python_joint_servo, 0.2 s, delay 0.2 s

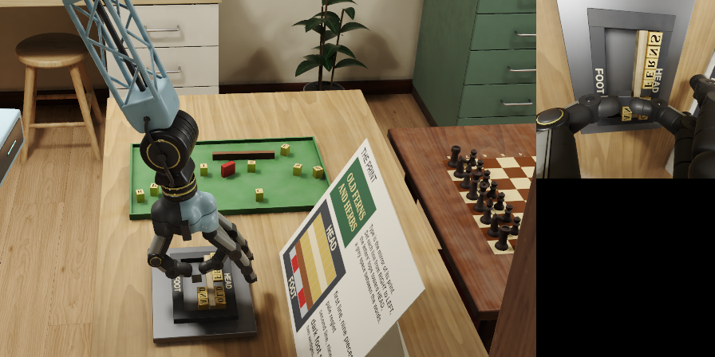R joints 18 25 8 132 -4 15 -16, 562 -84 65, 14 2 -99, 98 16 14, 10, tips 0 -19 158, 30 95 177, 0 15 161, -30 94 176. Torso joints 513. Camera 698 -1245 1030, -1 84 -55, 100 3 3
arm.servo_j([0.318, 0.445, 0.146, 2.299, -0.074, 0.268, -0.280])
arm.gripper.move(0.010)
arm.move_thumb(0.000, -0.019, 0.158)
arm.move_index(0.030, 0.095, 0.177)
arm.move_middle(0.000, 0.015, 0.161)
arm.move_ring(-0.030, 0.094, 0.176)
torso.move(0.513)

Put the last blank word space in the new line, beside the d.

arm.servo_j([0.311, 0.459, 0.141, 2.306, -0.082, 0.247, -0.280])
arm.gripper.move(0.000)
arm.move_thumb(0.000, -0.014, 0.156)
arm.move_middle(0.000, 0.007, 0.157)
